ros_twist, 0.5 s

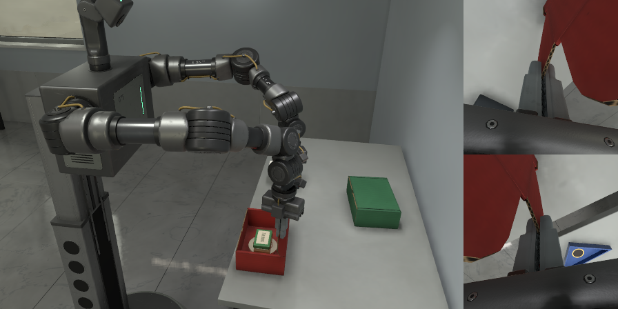R 616 -155 195, -1 -3 -100, 94 -33 0, 2. L 618 150 196, -2 3 -100, -94 -33 1, 2. Base. Camera 655 -1097 935, -17 87 -46, 98 18 -2

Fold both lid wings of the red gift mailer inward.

right_twist: {linear: {x: -0.049, y: 0.036, z: -0.002}, angular: {x: 0.01, y: -0.05, z: -1.20}}
right_gripper: {position: 0.000}
left_twist: {linear: {x: -0.050, y: -0.035, z: -0.002}, angular: {x: -0.01, y: -0.08, z: 1.20}}
left_gripper: {position: 0.000}
cmd_vel: {linear: {x: 0.000, y: 0.000}, angular: {z: 0.000}}
